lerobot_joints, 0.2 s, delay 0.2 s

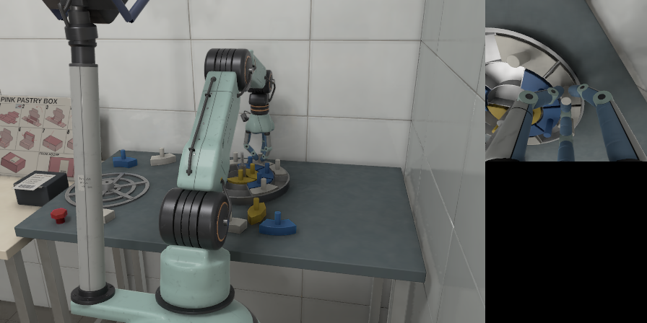R joints 1 31 70 0 68 71, 573 -9 52, -2 0 -100, 32 -95 0, 9, tips 0 -12 146, 11 6 146, -11 6 147. Torso joints 153. Base. Camera -802 -294 600, 90 23 -37, 23 -97 -2
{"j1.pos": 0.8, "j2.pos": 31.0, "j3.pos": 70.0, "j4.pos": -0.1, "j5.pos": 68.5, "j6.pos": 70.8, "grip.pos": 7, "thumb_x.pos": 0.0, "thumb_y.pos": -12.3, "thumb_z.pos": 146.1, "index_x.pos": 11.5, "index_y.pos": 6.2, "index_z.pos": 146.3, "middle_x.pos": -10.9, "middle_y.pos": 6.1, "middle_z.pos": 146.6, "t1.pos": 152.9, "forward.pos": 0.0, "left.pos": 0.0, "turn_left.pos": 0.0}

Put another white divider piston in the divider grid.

{"j1.pos": 0.9, "j2.pos": 30.7, "j3.pos": 69.6, "j4.pos": -0.1, "j5.pos": 69.2, "j6.pos": 70.8, "grip.pos": 19, "thumb_x.pos": 0.0, "thumb_y.pos": -23.2, "thumb_z.pos": 146.4, "index_x.pos": 20.7, "index_y.pos": 12.0, "index_z.pos": 146.7, "middle_x.pos": -21.2, "middle_y.pos": 11.9, "middle_z.pos": 147.1, "t1.pos": 152.8, "forward.pos": 0.0, "left.pos": 0.0, "turn_left.pos": 0.0}
